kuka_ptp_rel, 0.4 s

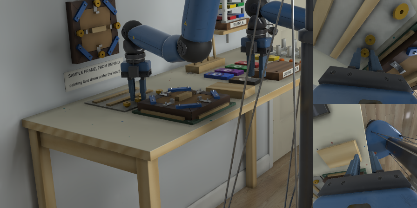R joints -26 -28 135 0 -107 -74, 239 -140 85, 0 0 -100, -99 -17 0, 32. L joints -6 10 88 0 -99 134, 498 173 28, 0 0 -100, -78 -62 0, 26. Torso joints 726. Base. Camera -863 1221 500, 74 -61 -28, -65 -76 -6

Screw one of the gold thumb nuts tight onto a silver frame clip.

L: PTP_REL {A1 -0.14, A2 0.05, A3 0.59, A4 0.00, A5 -0.65, A6 0.14}
L: GRIP(0.0)
